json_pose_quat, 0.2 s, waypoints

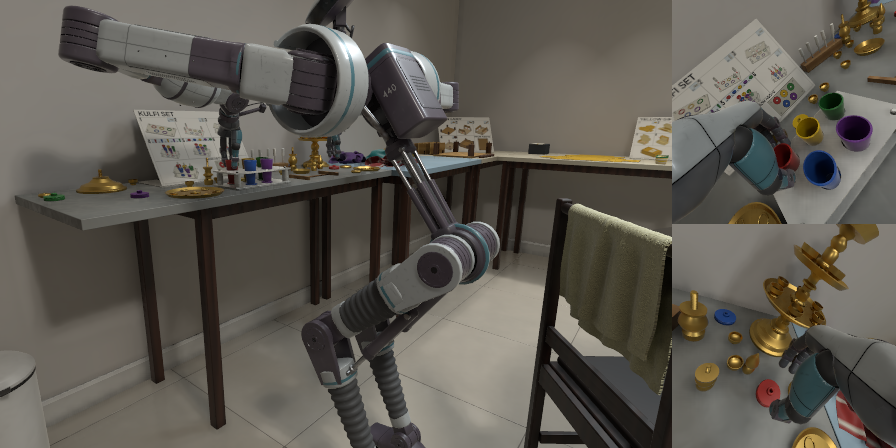R 722 -692 893, 1 -1 -100, 83 -56 2, 60, tips 21 18 153, 34 98 154, 9 98 155. L 645 -9 907, 2 -1 -100, -93 38 -2, 38, tips 21 -29 153, 34 -88 155, 8 -87 154. Base. Camera -550 932 1047, 60 -77 -24, -79 -61 0
{"right": {"position": [0.722, -0.692, 0.893], "rotation": [0.009, 0.883, 0.469, 0.003], "gripper": 0.060, "thumb": [0.021, 0.018, 0.153], "index": [0.034, 0.098, 0.154], "middle": [0.009, 0.098, 0.155]}, "left": {"position": [0.645, -0.009, 0.907], "rotation": [0.005, -0.558, 0.830, -0.009], "gripper": 0.038, "thumb": [0.021, -0.029, 0.153], "index": [0.034, -0.088, 0.155], "middle": [0.008, -0.087, 0.154]}, "base": [0.000, 0.000, 0.000]}

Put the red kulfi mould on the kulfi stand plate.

{"right": {"position": [0.721, -0.692, 0.893], "rotation": [0.011, 0.884, 0.468, 0.006], "thumb": [0.021, 0.017, 0.153]}, "left": {"position": [0.645, -0.009, 0.927], "rotation": [0.007, -0.562, 0.827, -0.005], "gripper": 0.054, "thumb": [0.021, -0.022, 0.153], "index": [0.034, -0.094, 0.155], "middle": [0.008, -0.094, 0.154]}}
